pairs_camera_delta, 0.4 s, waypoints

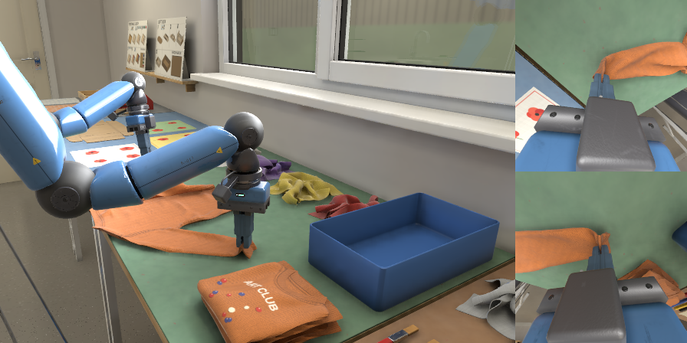R -27 139 832, -1 95 31, 97 8 -23, 4. L -365 -62 1340, 14 98 15, -25 18 -95, 3. Base. Camera 1209, 0 -95 -32

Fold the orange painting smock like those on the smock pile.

R: position x=+1 y=+5 z=-11 rotation rx=+0.1 ry=+2.9 rz=+1.0 grip=-2 | L: position x=-14 y=+7 z=+11 rotation rx=+0.7 ry=-4.5 rz=+1.9 grip=-1 | base forward=+0 left=+0 turn_left=+0.0
